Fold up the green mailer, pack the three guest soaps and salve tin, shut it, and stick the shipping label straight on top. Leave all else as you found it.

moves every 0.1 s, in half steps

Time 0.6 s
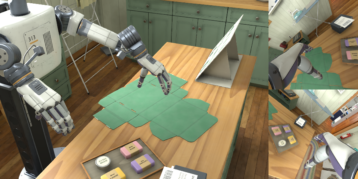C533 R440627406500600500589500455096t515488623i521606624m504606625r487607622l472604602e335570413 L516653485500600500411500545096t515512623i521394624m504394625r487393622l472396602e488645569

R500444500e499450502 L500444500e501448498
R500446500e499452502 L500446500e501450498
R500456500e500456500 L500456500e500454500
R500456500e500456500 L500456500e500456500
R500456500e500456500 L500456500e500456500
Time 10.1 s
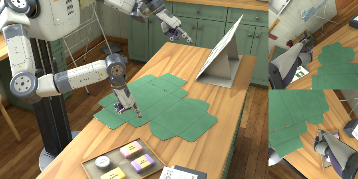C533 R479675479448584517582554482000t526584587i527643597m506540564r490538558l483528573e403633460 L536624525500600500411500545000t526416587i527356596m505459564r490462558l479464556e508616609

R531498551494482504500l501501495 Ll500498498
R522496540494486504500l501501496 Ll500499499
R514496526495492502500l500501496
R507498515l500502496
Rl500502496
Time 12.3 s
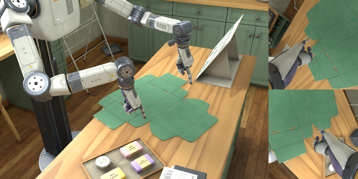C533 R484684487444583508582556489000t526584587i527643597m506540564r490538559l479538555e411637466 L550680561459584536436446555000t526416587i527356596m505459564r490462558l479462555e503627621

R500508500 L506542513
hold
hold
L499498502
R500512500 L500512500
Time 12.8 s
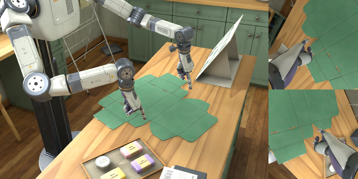C533 R484685487445583508582556489000t526584587i527643597m506540564r490538559l479538555e411637466 L551686563458583537438444555000t526416587i527356596m505459564r490462558l479462555e503627620

R497544501 L500542500
R497564503 L496564499
R499562504 L492562497
R506540506498496499500 L487540493e494508494
R515522518498494499500 L476522485
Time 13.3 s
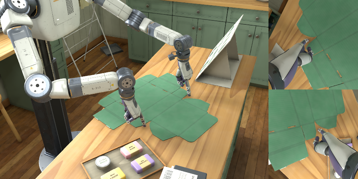C533 R484696488444583508582556489000t526584587i527643597m506540564r490538559l479538555e410640469 L550696562458583537438444555000t526416587i527356596m505459564r490462558l479462555e501630618

R518512528500492500500 L461512484
R508508526500494500500i501500499 L448508492i500501501
R492508516i503499500 L442506507i501503503
R478506509i506498501 L438506518i502505505
R471504504i507496504 L436504526i503507508
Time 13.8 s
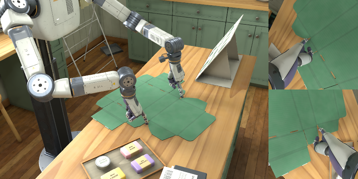C533 R485698492446584505584554492000t526584587i527645594m506540564r490538559l479538555e411641471 L539698561460584536437446556000t526416587i526355594m505459564r490462558l479462555e497635625

R468502501501500504500i506494507 L432504531i504508509
R468502501i502495507 L432504531502502505500i504506508
R468504501i498495507 L432504531502504505500i503506507
R468506501501502504500i493496506 L435506528i501505506
R468506501i489495505 L437506528505504504500i500503503
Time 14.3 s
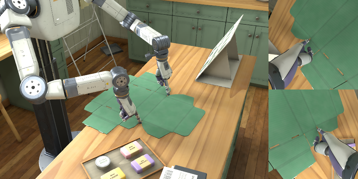C533 R478698493446584505584554491000t526584587i529644597m506540564r490538559l479538555e405642468 L524698568460585536437447557000t526416587i528358598m505459564r490462558l479462555e492639639

R470504502i488495505 L440506525505504504500i499498497
R472506501i490499500 L443506524504506506500i498495493
R477502500i497500499 L452502521
R484490496i505502497 L473488516i501495493
R493476495i513500499 L491476507i503495493
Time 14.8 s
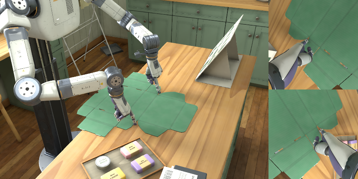C533 R473697493446584505583554491000t526584587i519644596m506540564r490538559l479538555e400642467 L512698573461584537439446558000t526416587i525354594m505459564r490462558l479462555e488641647

R499468497i513499500 L502466501i504496493e515486501
R501470498i506499501 L502470501502500501500i502501501
R501482498i498500502 Li499506508
Ri496500501 L500494500
Ri496499501 Li499504505
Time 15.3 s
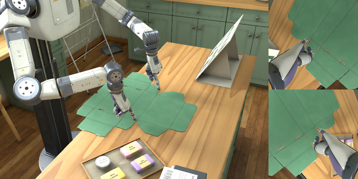C533 R473692493445583506583556491000t526584587i529645596m506540564r490538559l479538555e401641466 L512692573460583539440444557000t526416587i527355595m505459564r490462558l479462555e490639647

Ri498500499
Ri500504495 L498498499t498509511i499510511m500503509r500503509l501503507
R502496488503490491500 L484484492497498497500t491550535i494549529m500484548r499489547l501500533
R508492473509476480500 L462466482491498490500t489578537i494540526m499445559r496441562l497474552
R512496455513462469500i500501498 L442470473486498485500t492582521i496523513m499431544r497435549l490433538
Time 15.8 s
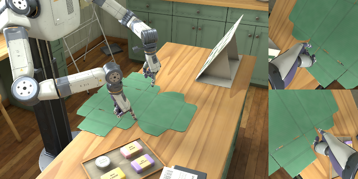C533 R474691491449586504586551498000t526584587i527645595m506540564r490538559l479538555e398640464 L509689572462585536438447558023t519457621i522393622m505445611r489451607l478462590e489639648

R513508445516454461500 L427486466483498481500t496553503i499503502m499448514r499449516l493436514
R513518439517450459500 L422504464483496481500t499526496i500498500r501480499l499463496
R517522436517448457500i500503497 L420508463481496481500r500489498l501488495
R518524437517448457500 L416512462482496479500l501495497
R517528436518450455500i500502498 L410514459480496478500
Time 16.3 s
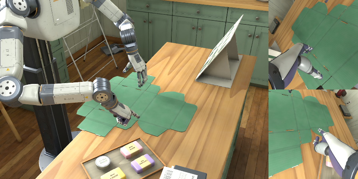C533 R478695477478598502590519540000t526584587i527645595m506540564r490538559l479538555e387636458 L492689563476594523429467563096t515512623i521394624m504394625r487394622l472398603e481645650

R517536436518450455500i500498502 L398518453477496475500r500499500
R515544435517448457500 L389524448476494472500
R517550440517450459500i500501499 L389538448476494472500e424550481
R515548446513456464500i500504495 L404550455477496475500e427542485
R510534465509470474500 L436542471485498482500e448526492
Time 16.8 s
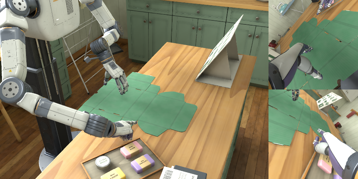C533 R483704463507599512570487570000t526584587i527643598m506540564r490538559l479538555e392640462 L470695551494600505423493563096t515513623i521394624m504394625r487393622l473398603e465656646

R506516483i500501498 L469522487
hold
hold
Ri501503496
L503506499
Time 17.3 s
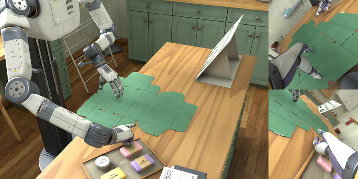C533 R484707460514598516561479576000t526584587i527643598m506540564r490538559l479538555e396640463 L464699548500600500422500563096t515513623i521394624m504394625r487393622l473398603e462658646

L503522497
Ri500502498 L503534497498500499500
L500530500496500494500
Ri500500499 L497518501494500487500
Ri500498502 L494512504492498482500
